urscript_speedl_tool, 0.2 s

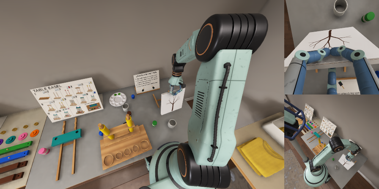R 239 565 441, 7 95 -29, -96 14 24, 11, tips 0 -11 144, 8 0 142, -17 11 147. Base. Head -17 53. Camera 1562, 0 79 61, 100 0 0

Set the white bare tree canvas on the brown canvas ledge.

speedl(in_tool([0.028, -0.018, -0.107, -0.04, -0.09, 0.00]), a=5)
rq_move(255)
set_thumb([0.000, 0.000, 0.000])
set_index([0.000, 0.005, 0.002])
set_middle([0.000, 0.000, 0.000])
set_base([0.000, 0.000, 0.00])
set_head([0.00, 0.00])
